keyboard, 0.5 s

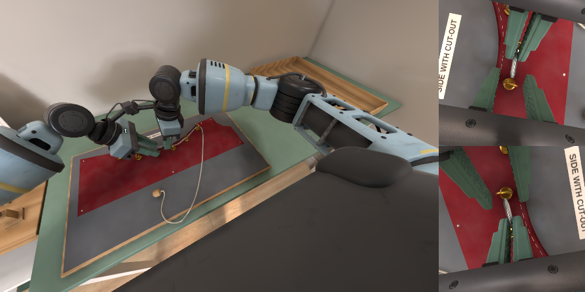R -177 393 300, -25 96 -14, -43 1 90, 5. L -216 391 281, 49 84 23, 43 0 -90, 32. Base. Camera 447, 0 80 60, 100 0 0

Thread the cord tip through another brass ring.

R> a7 f12 s6 i3 e3 l6 x5 L> a16 f17 s7 e5
